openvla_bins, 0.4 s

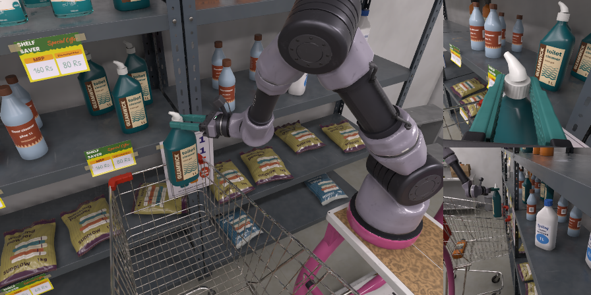R -135 -80 933, -94 -10 34, 33 -58 74, 32. Camera 1681, -2 -79 -61

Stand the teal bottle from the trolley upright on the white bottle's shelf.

178 71 145 128 145 140 0
